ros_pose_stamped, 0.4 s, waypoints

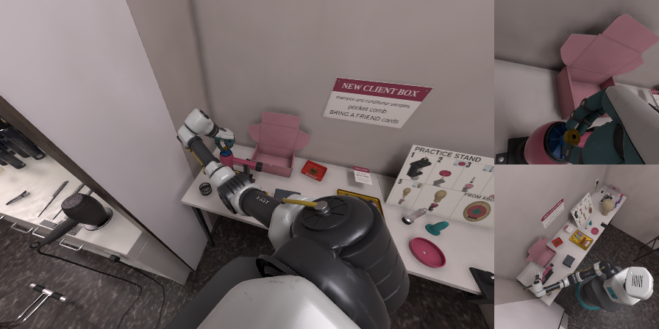R 553 -415 208, 0 0 -100, -12 -99 0, 16, tips 16 30 124, 24 61 125, 6 61 125, -10 43 56, -22 42 51. Base. Head -45 47. Camera 49 -60 738, 48 -48 -73, -71 -71 0
pose: {position: {x: 0.5532, y: -0.4152, z: 0.2083}, orientation: {x: 0.998, y: -0.062, z: 0.001, w: 0.000}}
gripper: {position: 0.0164}
thumb: {thumb_x: 0.0156, thumb_y: 0.0300, thumb_z: 0.1244}
index: {index_x: 0.0239, index_y: 0.0613, index_z: 0.1254}
middle: {middle_x: 0.0060, middle_y: 0.0613, middle_z: 0.1250}
ring: {ring_x: -0.0100, ring_y: 0.0431, ring_z: 0.0558}
little: {little_x: -0.0219, little_y: 0.0419, little_z: 0.0508}
base: {forward: 0.0000, left: 0.0000, turn_left: 0.000}
head: {pan: -0.788, tilt: 0.817}

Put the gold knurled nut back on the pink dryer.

pose: {position: {x: 0.5516, y: -0.4158, z: 0.2067}, orientation: {x: 0.929, y: 0.370, z: -0.001, w: -0.002}}
gripper: {position: 0.0269}
thumb: {thumb_x: 0.0154, thumb_y: 0.0260, thumb_z: 0.1243}
index: {index_x: 0.0240, index_y: 0.0679, index_z: 0.1255}
middle: {middle_x: 0.0060, middle_y: 0.0680, middle_z: 0.1251}
ring: {ring_x: -0.0100, ring_y: 0.0415, ring_z: 0.0609}
little: {little_x: -0.0214, little_y: 0.0398, little_z: 0.0554}
head: {pan: -0.785, tilt: 0.814}
